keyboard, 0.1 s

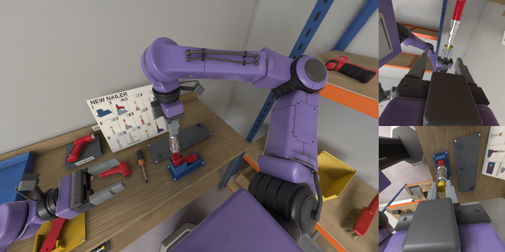R -58 309 287, -1 100 0, -49 -1 87, 21. L -205 349 151, 86 0 51, -51 0 86, 70. Base. Head -34 46. Camera 621, 0 72 70, 100 0 0

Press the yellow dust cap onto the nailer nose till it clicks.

R> r3 x21
